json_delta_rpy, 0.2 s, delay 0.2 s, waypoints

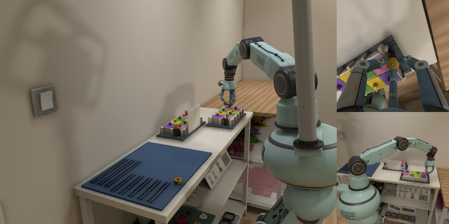R 394 -548 80, -1 0 -100, -87 -50 0, 23, tips 0 -20 146, 17 11 147, -15 11 146. Base. Camera -110 1157 537, 47 -84 -28, -88 -48 -4

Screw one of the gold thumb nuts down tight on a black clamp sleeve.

{"arm": {"position": {"x": 0.6, "y": 1.3, "z": 1.4}, "rotation": {"roll": -0.4, "pitch": 0.1, "yaw": -50.0}, "grip": 0.05, "thumb": {"thumb_x": 0.0, "thumb_y": 13.7, "thumb_z": -6.6}, "index": {"index_x": -18.1, "index_y": -11.0, "index_z": -10.2}, "middle": {"middle_x": 14.7, "middle_y": -12.8, "middle_z": -9.0}}, "base": {"forward": 0.0, "left": 0.8, "turn_left": 0.0}}
